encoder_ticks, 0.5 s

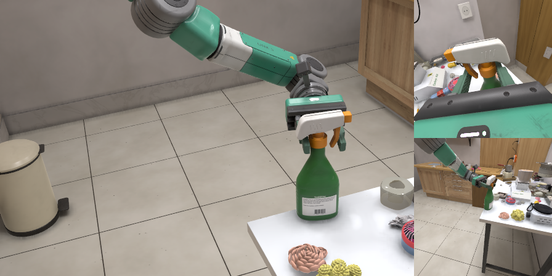R joints -30 37 -89 49 -27 -100 124, 396 360 164, 94 -28 -18, -28 -96 1, 53. Torso joints 365. Camera 1094 -8 648, -85 18 -50, 27 96 -10
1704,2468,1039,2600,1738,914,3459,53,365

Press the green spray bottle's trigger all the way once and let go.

1695,2471,1047,2592,1741,920,3467,68,365
